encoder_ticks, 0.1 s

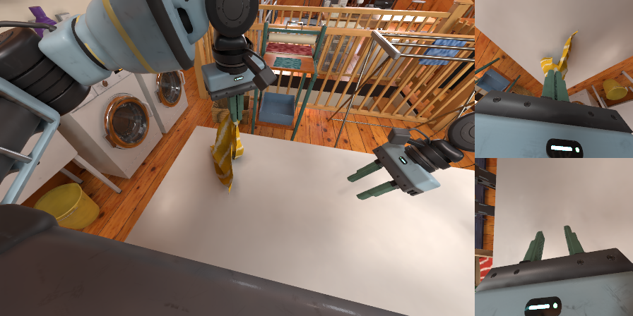R joints 101 62 -75 106 111 -79 117, 459 -239 947, -12 49 -86, 97 25 1, 40. L joints 125 25 -79 95 94 -101 106, 513 90 1076, 12 -1 -99, -56 82 -7, 2. Torso joints 414. Base. Head 12 50. Camera 185 16 1316, 63 13 -77, 21 -98 0
3202,2750,1195,3257,3308,1149,3384,40,3475,2331,1147,3133,3113,895,3250,2,414,0,0,2048,2185,2618

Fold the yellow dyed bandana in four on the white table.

3174,2762,1206,3271,3349,1205,3404,40,3517,2353,1150,3178,3145,899,3201,5,416,0,0,2048,2185,2617
